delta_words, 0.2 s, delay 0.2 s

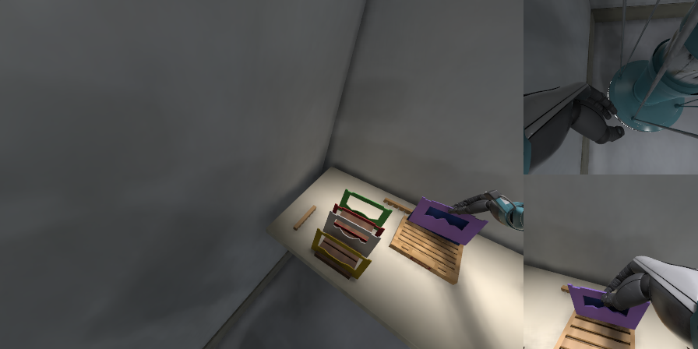R 598 483 389, -31 85 42, 77 -3 64, 0, tips 15 41 124, 16 55 125, 7 45 64. L -243 812 -102, 20 75 -63, -25 -58 -77, 26, tips 15 -26 125, 22 -67 125, 4 -67 125. Base. Camera 1424, 0 66 75, 100 0 0

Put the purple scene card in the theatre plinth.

R left 3 down 19 near 1 tipright 1t500506498i500495498m500500500 L close 1t500500500i501500500m500501500 B500500500
